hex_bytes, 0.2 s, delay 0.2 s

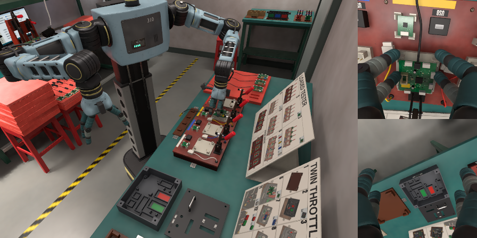R -264 450 510, 0 100 0, 78 0 62, 112, tips 19 -66 131, 19 66 131, -19 66 131, -19 -66 131. L 154 638 831, -8 100 -4, 37 6 93, 46, tips 19 31 131, 19 -31 131, -19 -32 131, -19 33 131. Base. Camera 707, -3 64 77, 100 5 0

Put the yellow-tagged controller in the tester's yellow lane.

800800800800800800000800800800800800800800800800800800800800800800800800800965800800800800800800800800800800800800800800800
